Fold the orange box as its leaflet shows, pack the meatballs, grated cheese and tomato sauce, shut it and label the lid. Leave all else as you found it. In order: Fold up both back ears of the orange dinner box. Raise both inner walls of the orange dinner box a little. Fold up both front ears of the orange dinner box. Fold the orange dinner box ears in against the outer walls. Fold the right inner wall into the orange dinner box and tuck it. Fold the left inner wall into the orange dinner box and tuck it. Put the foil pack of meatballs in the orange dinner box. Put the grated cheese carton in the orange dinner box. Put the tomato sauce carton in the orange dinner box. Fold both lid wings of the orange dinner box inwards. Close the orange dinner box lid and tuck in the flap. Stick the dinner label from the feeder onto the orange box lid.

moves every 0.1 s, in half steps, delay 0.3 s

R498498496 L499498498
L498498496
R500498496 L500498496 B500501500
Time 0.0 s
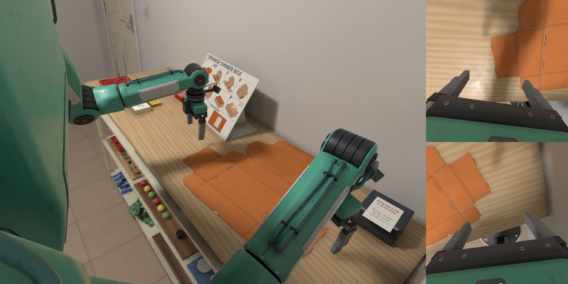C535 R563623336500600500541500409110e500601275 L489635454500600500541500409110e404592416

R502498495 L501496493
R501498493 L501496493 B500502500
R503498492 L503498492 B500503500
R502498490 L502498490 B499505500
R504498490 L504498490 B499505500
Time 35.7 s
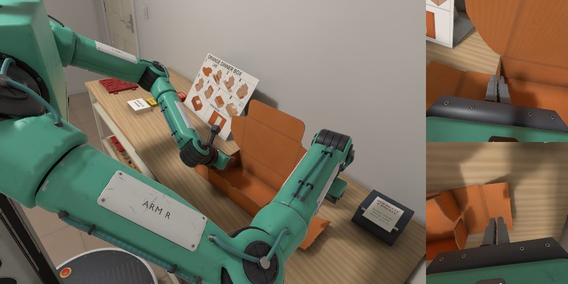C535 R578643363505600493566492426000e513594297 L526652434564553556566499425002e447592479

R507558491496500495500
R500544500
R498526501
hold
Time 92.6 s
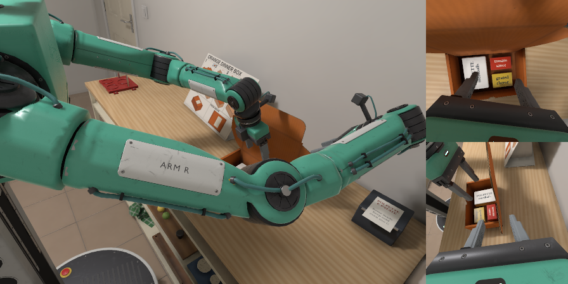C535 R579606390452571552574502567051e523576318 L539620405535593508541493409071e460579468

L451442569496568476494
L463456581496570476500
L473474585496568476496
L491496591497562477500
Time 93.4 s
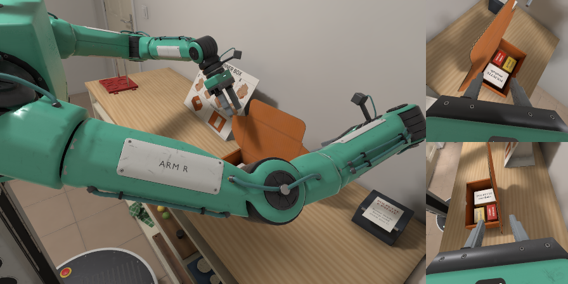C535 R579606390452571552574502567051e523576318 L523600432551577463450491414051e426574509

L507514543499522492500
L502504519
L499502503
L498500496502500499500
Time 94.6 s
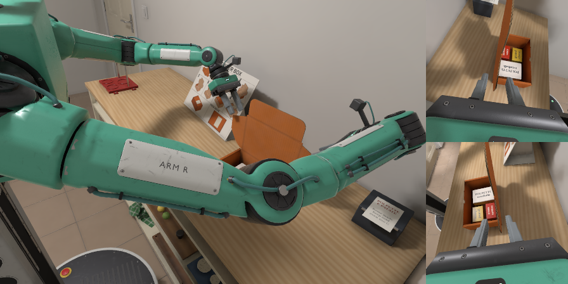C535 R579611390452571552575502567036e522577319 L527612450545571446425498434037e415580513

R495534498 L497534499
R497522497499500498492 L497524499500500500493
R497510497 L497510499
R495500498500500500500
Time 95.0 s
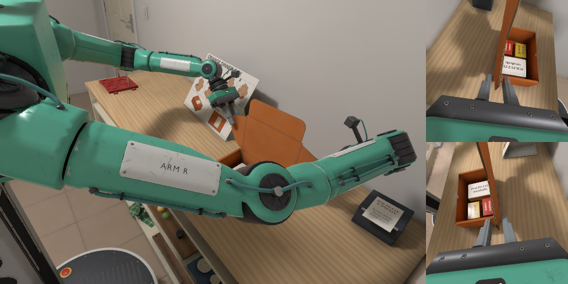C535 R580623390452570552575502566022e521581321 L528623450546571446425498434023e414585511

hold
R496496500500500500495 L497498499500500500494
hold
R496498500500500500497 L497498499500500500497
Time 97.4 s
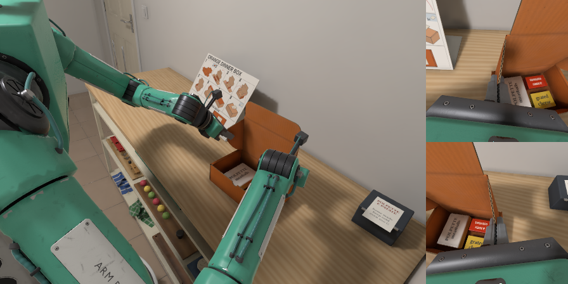C535 R561627387546564562582497442002e491612274 L523626433569563537545503411002e424611485

R476518499522514480500 L489522479516486476500
R479524496525506476500 L486526482521494474500
R481526495525500472500 L485530485523500473500
R482528494523498473500 L487532486522502475500
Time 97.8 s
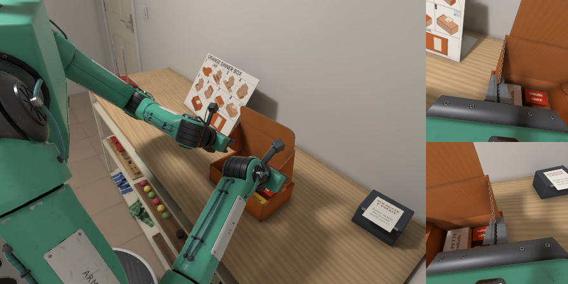C535 R556629387567550555562501422002e475627280 L523629428564549559569499427002e431617469

R485526495520498476500 L489530489521504478500e495508493
R488524498516498480500 L492526491518502481500e499506494
R490518502510496487500 L493520494512502488500e499504494
R493512503505496491500 L496514495506502493500
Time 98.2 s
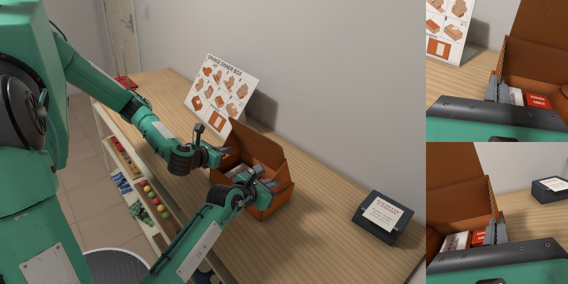C535 R553635385576524560561503421002e456636280 L520634425570524567569497428002e429620466

R493506505 L497510499502502499500
hold
hold
L499506498499502503516
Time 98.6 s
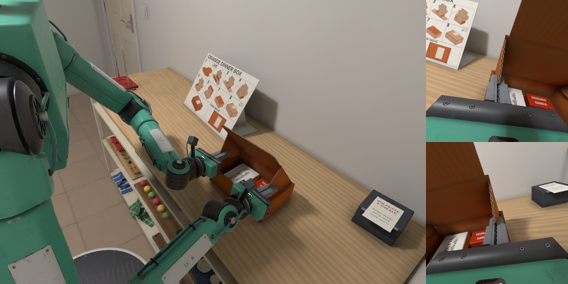C535 R553638384578512561561504421002e444640284 L519637424572511568569496428002e429621464

hold
hold
hold
L496498500501500502500
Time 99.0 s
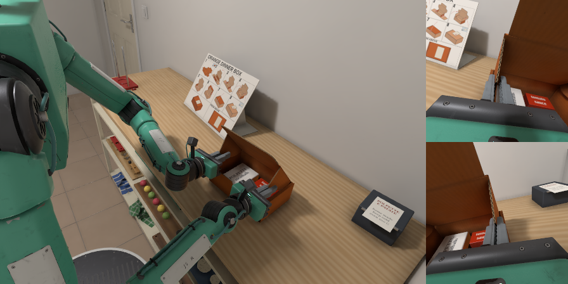C535 R552638384578512562562504421002e444640284 L519638424573511568569496427018e429621464

L485494489
L471488478499504503500e486512497
L455480480496516506503e469510524
L443472494491530515508e458496564
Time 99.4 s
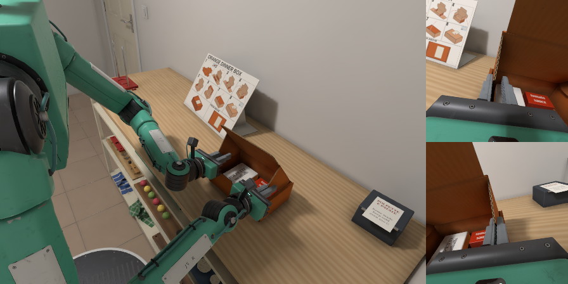C535 R552638385577513562562504422002e445640283 L519638424573512568569497427018e429621464

L442464522486546528500e445466615
L447458544483558538508e432432651
L467450545488564544500e447400651
L487444531494566548510e470384628
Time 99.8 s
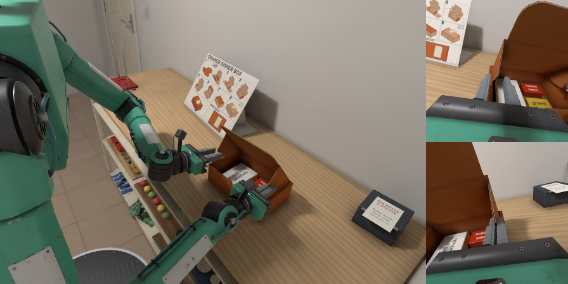C535 R552638385577512563563504422002e445640283 L509633420581521555556498417026e423623470

L510440518500564552500e489394592
L524440510506562550510
L528438505508560549500e534388549
L527440508510558548500e541416524
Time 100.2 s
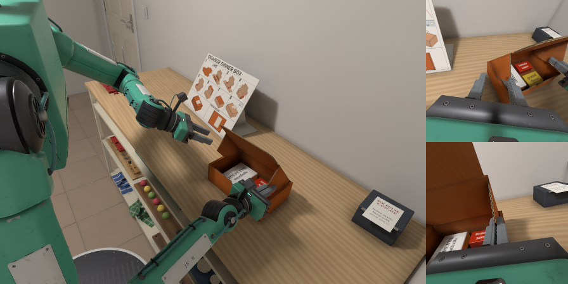C535 R552638385577512562563504422002e445640283 L503623429584552513512504401044e412604500

L528440505510558548508e552448495
L535450491510556548500e581448472
L547460473510550550507
L558478452515542550500
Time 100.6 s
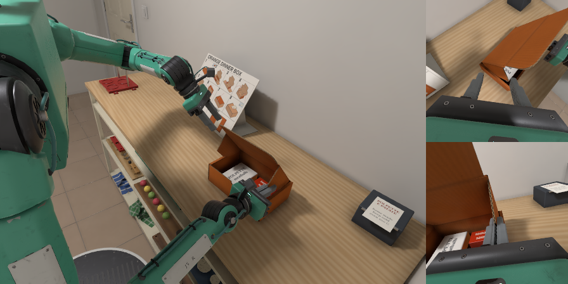C535 R552638385577512563563504422002e445640283 L510611430559579485466507406062e418583510

L565492438520536546506
L567500432521532543500
L562504432519526540503
L541512439515518526500
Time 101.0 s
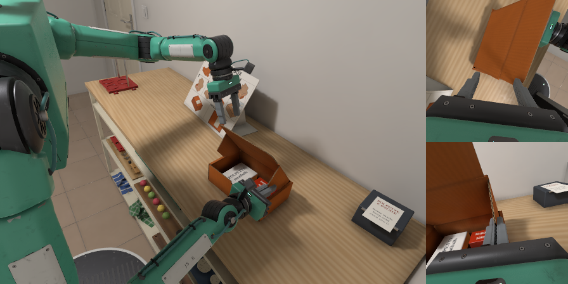C535 R552638385577512563563504422002e445640283 L521604423519596479435497424075e439571499

L517524449511512515500
L499534461506504504500
L489542468505500496500
L486550478507500491500
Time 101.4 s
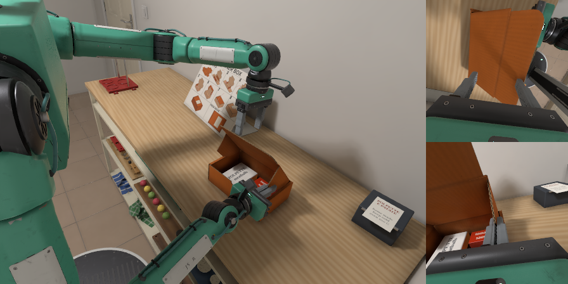C535 R552638385577512563563504422002e445640283 L532607408491599491424487437078e463563469

L490556487508498488496e496522500
L499558498510498487500e494518502
L508558509513498484481
L514552518520498474500
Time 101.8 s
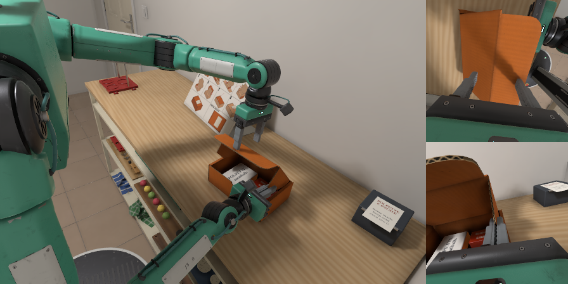C535 R552639385577512563563504422002e445640283 L531615403493600495423492437078e464566466

L519540524528498464474
L521526524538500451500
L516520522543500447490
L515512520541500452481
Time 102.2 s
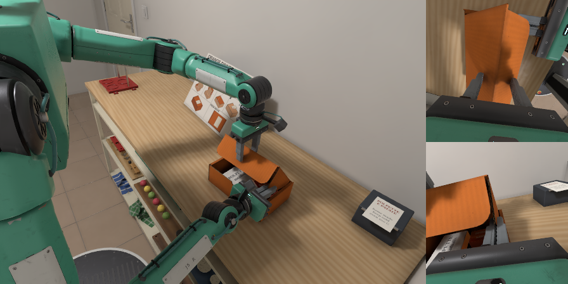C535 R552639384577513563563504422002e445640283 L533624404508599507423510437047e463569467

L513506516530500463500
L504508509514500481500
Le500496500
L498504505500500500500
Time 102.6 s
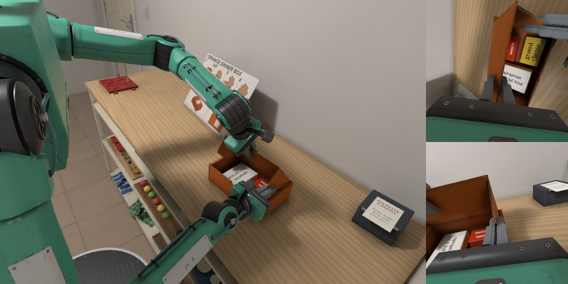C535 R552639384577513562562504422002e445640283 L537626408542584535435554446014e464566467

hold
R498496501501500497516
hold
hold
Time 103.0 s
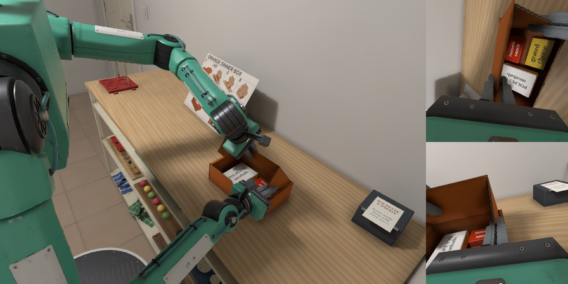C535 R552638385577514562563504422002e446639283 L538626408546580538438560449013e465565466

hold
hold
hold
R496500500
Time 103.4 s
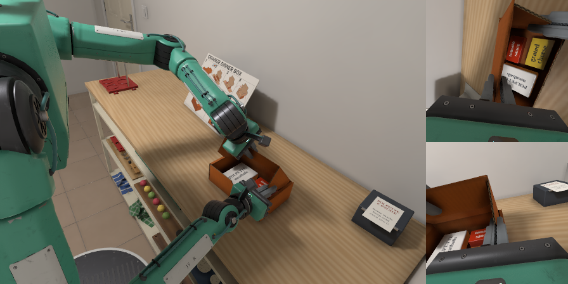C535 R552638385577513563563503422008e446639283 L538626408546580538438559449013e465565465

R491498493
R481494486500502500500
R466488471
R453482457500502500503 L496504502500500500503
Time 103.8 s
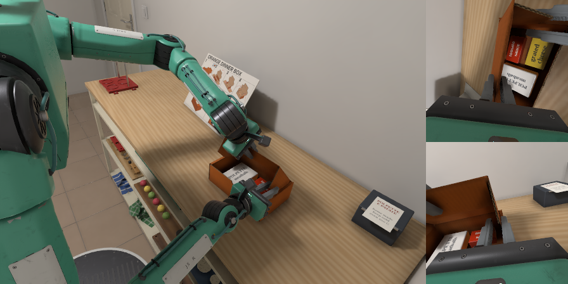C535 R552638385577513563563503422018e445639283 L538626408546580538438559449013e465565465

R472478440500502500500 L491510499501500497500
R511476430 L486516493506500493510
R544474425 L479526487507500491500
R559474425500502500503 L472534481505502491513
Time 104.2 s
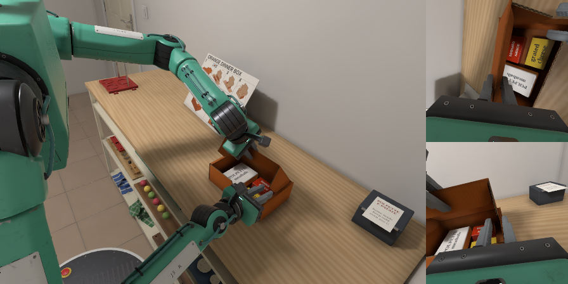C535 R545636377578513561561504421021e438639278 L538626408546580538438560449017e465565465

R552478439 L466540477501502497500
R536482461 L464542476497500503519
R516488480 L463540474489500511500
R503494492499500498500 L460538473483500520510
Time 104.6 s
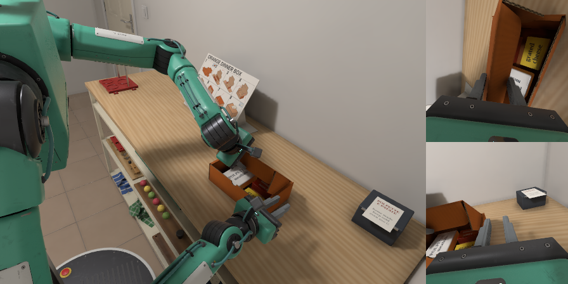C535 R556630359579513561561504421024e446629261 L533633404550576542442565452042e465569463

L460536472475500528500
R498500501 L459542470469500535500
L466546475471500534500e489530505
L480542489480500526500
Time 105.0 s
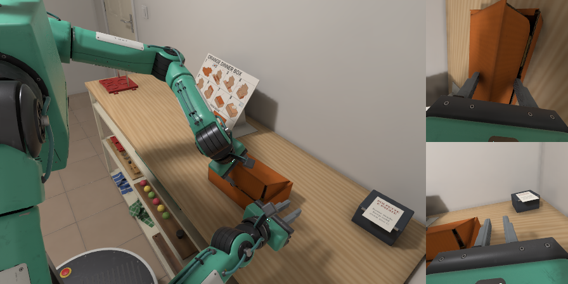C535 R558629357579513561561503421024e448627259 L527639400543583535436555447070e464574462

L490524496487500514500
R496496502 L492516497491500508500
L493508499
L493506499497500503500
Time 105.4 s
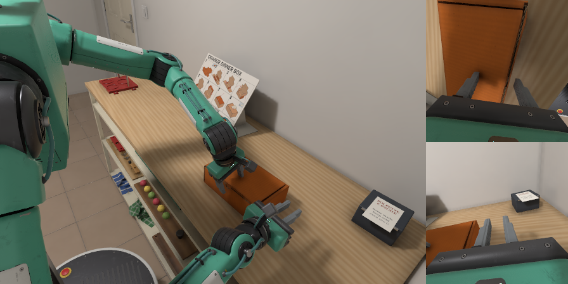C535 R558629357579513561561503421024e448627259 L522647395523595520426531440072e462579463

hold
hold
hold
hold
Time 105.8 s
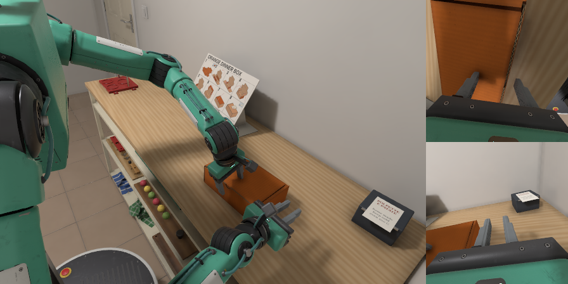C535 R558629357579513561561503421024e448627259 L522648395522596517426528439072e461580463

hold
R497498503
R498498505
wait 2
R508498499491498495500 L496498500
R523500497480498489500 L496488500
